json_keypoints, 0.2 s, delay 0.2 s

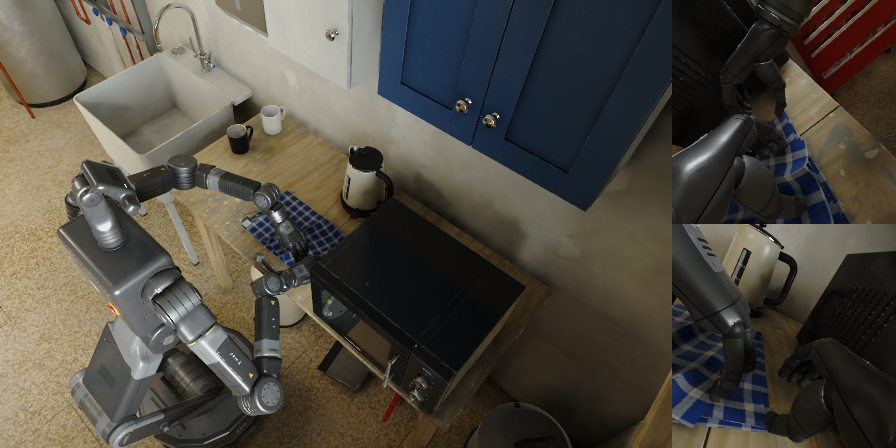R 438 -270 889, 46 7 -89, 86 -28 42, 45, tips 15 17 125, 21 77 125, 4 77 125, -13 78 122, -27 79 109. L 437 -159 880, 0 -1 -100, 5 100 -1, 61, tips 15 -9 125, 21 -85 125, 4 -85 125, -13 -85 122, -28 -88 109. Camera -132 -910 2261, 44 42 -80, 68 -73 0
{"right": {"points": [383.1, -278.5, 995.0, 410.0, -260.9, 875.0, 465.9, -278.9, 902.3], "thumb": [15.0, 17.0, 124.5], "index": [20.9, 76.8, 125.4], "middle": [4.1, 76.9, 125.1], "ring": [-12.7, 77.8, 121.8], "little": [-27.4, 79.2, 109.3]}, "left": {"points": [436.4, -157.2, 1000.0, 438.7, -118.0, 879.5, 434.4, -199.1, 880.5], "thumb": [14.9, -8.9, 124.6], "index": [20.9, -85.2, 125.5], "middle": [4.0, -85.1, 125.4], "ring": [-12.6, -85.4, 121.7], "little": [-28.2, -88.2, 109.3]}}

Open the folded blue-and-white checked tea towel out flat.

{"right": {"points": [383.3, -278.7, 994.3, 409.5, -260.9, 873.8, 467.1, -279.5, 902.1], "thumb": [14.7, 15.5, 124.8], "index": [20.9, 76.5, 125.4], "middle": [4.1, 76.6, 125.1], "ring": [-12.7, 77.6, 121.7]}, "left": {"points": [436.3, -157.3, 1003.9, 438.7, -115.7, 883.4, 434.2, -201.9, 884.5], "thumb": [14.9, -5.9, 124.6], "index": [21.4, -87.3, 125.4], "middle": [4.0, -88.1, 125.4], "ring": [-12.6, -87.8, 121.7], "little": [-27.9, -89.6, 109.2]}}
